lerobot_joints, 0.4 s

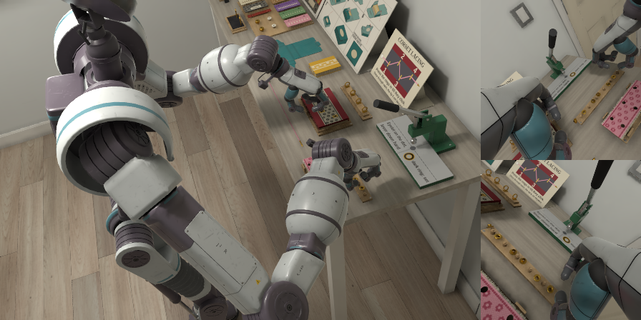R joints 40 39 -53 113 23 -70 43, 606 -95 56, 0 -1 -100, 97 26 -1, 11, tips 24 36 134, 26 80 136, 8 54 93. L joints 20 34 -19 128 30 -85 17, 540 167 156, 1 0 -100, -94 35 -1, 11, tips 25 -36 133, 26 -80 135, 8 -54 93. Torso joints 557. Base. Camera 189 -1028 1293, 6 69 -72, 95 -26 -17
{"right_j1.pos": 39.6, "right_j2.pos": 39.2, "right_j3.pos": -52.9, "right_j4.pos": 112.6, "right_j5.pos": 23.1, "right_j6.pos": -69.9, "right_j7.pos": 42.6, "right_grip.pos": 9, "right_thumb_x.pos": 24.4, "right_thumb_y.pos": 36.1, "right_thumb_z.pos": 133.6, "right_index_x.pos": 26.4, "right_index_y.pos": 80.4, "right_index_z.pos": 135.5, "right_middle_x.pos": 8.2, "right_middle_y.pos": 54.3, "right_middle_z.pos": 93.1, "left_j1.pos": 20.3, "left_j2.pos": 33.7, "left_j3.pos": -19.4, "left_j4.pos": 128.5, "left_j5.pos": 29.8, "left_j6.pos": -84.7, "left_j7.pos": 17.4, "left_grip.pos": 9, "left_thumb_x.pos": 24.6, "left_thumb_y.pos": -36.0, "left_thumb_z.pos": 133.0, "left_index_x.pos": 26.4, "left_index_y.pos": -80.3, "left_index_z.pos": 134.8, "left_middle_x.pos": 8.2, "left_middle_y.pos": -54.2, "left_middle_z.pos": 93.1, "t1.pos": 556.9, "forward.pos": 0.0, "left.pos": 0.0, "turn_left.pos": 0.0}

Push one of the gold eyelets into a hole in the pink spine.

{"right_j1.pos": 38.8, "right_j2.pos": 38.1, "right_j3.pos": -53.7, "right_j4.pos": 110.4, "right_j5.pos": 20.9, "right_j6.pos": -67.7, "right_j7.pos": 43.2, "right_grip.pos": 9, "right_thumb_x.pos": 24.4, "right_thumb_y.pos": 36.1, "right_thumb_z.pos": 133.7, "right_index_x.pos": 26.4, "right_index_y.pos": 80.5, "right_index_z.pos": 135.6, "right_middle_x.pos": 8.2, "right_middle_y.pos": 54.3, "right_middle_z.pos": 93.2, "left_j1.pos": 20.2, "left_j2.pos": 33.7, "left_j3.pos": -19.3, "left_j4.pos": 128.4, "left_j5.pos": 29.9, "left_j6.pos": -84.5, "left_j7.pos": 17.4, "left_grip.pos": 9, "left_thumb_x.pos": 24.5, "left_thumb_y.pos": -36.0, "left_thumb_z.pos": 132.3, "left_index_x.pos": 26.4, "left_index_y.pos": -80.4, "left_index_z.pos": 134.8, "left_middle_x.pos": 8.2, "left_middle_y.pos": -54.2, "left_middle_z.pos": 93.2, "t1.pos": 556.9, "forward.pos": -0.1, "left.pos": 0.0, "turn_left.pos": 0.0}
